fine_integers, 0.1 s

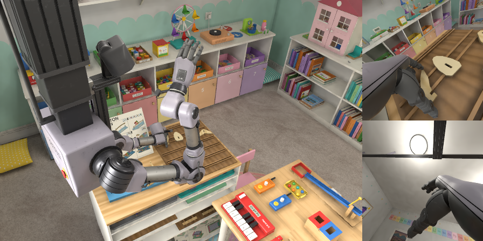R 461 -76 855, 87 49 4, -3 -3 100, 96, tips 15 -12 123, 26 105 124, 5 106 125, -16 106 122, -40 102 103. L 628 318 23, 19 -14 -97, -55 -84 1, 71, tips 15 12 123, 26 -105 125, 5 -43 74, -11 -40 66, -27 -38 59. Base. Camera -210 -862 1388, 49 60 -64, 78 -62 2
46096,-7624,85473,9119,15415,16098,9600,1501,-1208,12305,2592,10546,12443,500,10636,12531,-1610,10621,12173,-3973,10204,10317,62814,31843,2288,29164,-8690,3426,7134,1512,1237,12296,2585,-10477,12465,500,-4318,7401,-1131,-4000,6559,-2705,-3763,5929,0,0,0

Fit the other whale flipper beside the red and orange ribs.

46101,-7623,85495,9121,15416,16098,9600,1499,-1201,12307,2592,10539,12445,500,10631,12533,-1610,10615,12175,-3972,10200,10320,62797,31862,2294,29164,-8681,3428,6692,1512,887,12346,2535,-9927,12565,500,-4317,7391,-1137,-3999,6569,-2713,-3778,5925,-17,-3,-1
